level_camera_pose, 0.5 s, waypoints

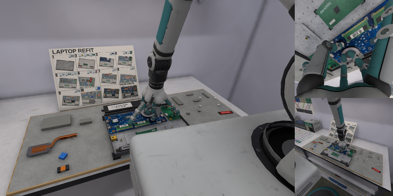R 43 445 595, -4 100 9, -37 -10 92, 22, tips 0 -19 147, 112 -37 129, 11 15 146, -11 15 146, -112 -36 130. Base. Camera 501, 3 52 85, 100 -5 0
R511611399496600509463490592022t500500500i500500500m500500500r500500500l500500500 B500500500

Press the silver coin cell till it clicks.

R510615400495599513463486592022t500500499l499500499
